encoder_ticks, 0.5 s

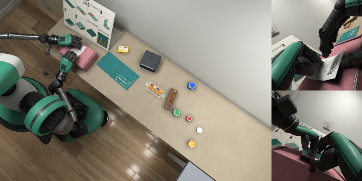R joints 0 18 -60 121 -88 -49 89, 392 67 104, 84 26 -48, 50 -1 87, 22, tips 15 26 125, 21 63 125, 4 62 125, -13 63 121, -27 65 109. L joints 50 67 -70 120 107 -4 -45, 469 65 87, 35 -51 -78, -44 65 -62, 0, tips 15 -52 118, 25 -45 124, 3 -49 125, -13 -48 121, -28 -84 109. Torso joints 233. Base. Camera 243 -583 1162, 18 13 -97, 58 -81 0
2053,2254,1364,3430,1046,1486,3060,22,15,26,125,21,63,125,4,62,125,-13,63,121,-27,65,109,2623,2807,1257,3412,3264,1999,1533,0,15,-52,118,25,-45,124,3,-49,125,-13,-48,121,-28,-84,109,233,0,0,2048

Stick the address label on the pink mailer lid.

2050,2256,1362,3434,1044,1484,3060,18,15,29,124,21,63,125,4,62,125,-13,63,121,-28,64,109,2622,2807,1257,3411,3264,1999,1533,0,14,-44,123,21,-46,124,4,-48,125,-13,-47,121,-28,-85,109,233,0,0,2048
